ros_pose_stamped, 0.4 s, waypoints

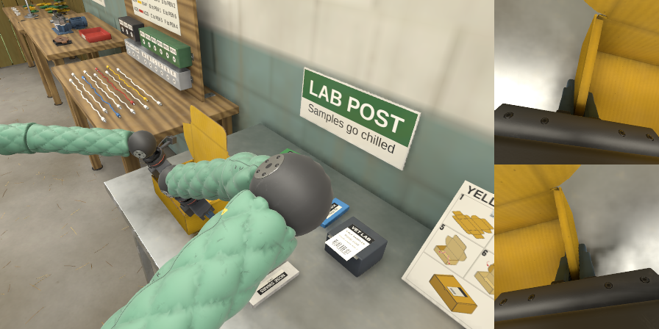R 760 65 32, 46 -12 -88, -25 -97 0, 9. L 817 298 23, 43 -10 -90, -24 -97 -1, 9. Base. Camera 244 -524 787, 62 53 -59, 64 -77 -1
right_pose: {position: {x: 0.7603, y: 0.0646, z: 0.0320}, orientation: {x: 0.962, y: -0.123, z: 0.241, w: 0.030}}
right_gripper: {position: 0.0092}
left_pose: {position: {x: 0.8175, y: 0.2976, z: 0.0232}, orientation: {x: 0.966, y: -0.121, z: 0.227, w: 0.025}}
left_gripper: {position: 0.0092}
base: {forward: 0.0000, left: 0.0000, turn_left: 0.000}

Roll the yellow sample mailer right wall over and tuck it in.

right_pose: {position: {x: 0.7616, y: 0.0634, z: 0.0061}, orientation: {x: 0.963, y: -0.125, z: 0.237, w: 0.030}}
right_gripper: {position: 0.0065}
left_pose: {position: {x: 0.8211, y: 0.2965, z: 0.0094}, orientation: {x: 0.960, y: -0.119, z: 0.252, w: 0.029}}
left_gripper: {position: 0.0068}
